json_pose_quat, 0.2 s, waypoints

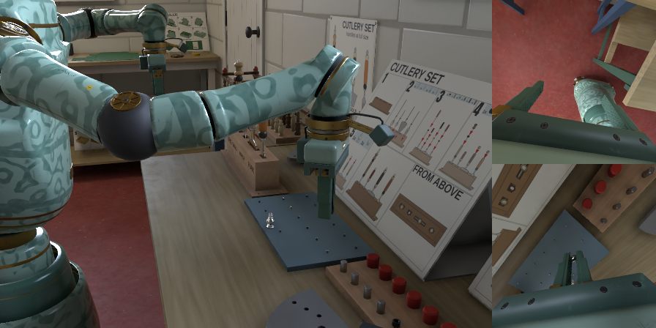R 589 -465 76, 1 -1 -100, -57 -82 0, 11. L 387 317 120, 0 0 -100, 0 -100 0, 110. Base. Camera 295 -1134 402, 22 92 -33, 97 -24 -1
{"right": {"position": [0.589, -0.465, 0.076], "rotation": [0.003, 0.954, -0.300, 0.007], "gripper": 0.011}, "left": {"position": [0.387, 0.317, 0.120], "rotation": [0.000, -1.000, -0.001, 0.001], "gripper": 0.110}, "base": [0.000, 0.000, 0.000]}

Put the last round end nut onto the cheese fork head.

{"right": {"position": [0.589, -0.466, 0.091], "rotation": [0.002, 0.954, -0.299, 0.009], "gripper": 0.000}, "left": {"position": [0.387, 0.317, 0.135], "rotation": [-0.001, -1.000, -0.001, -0.001]}}
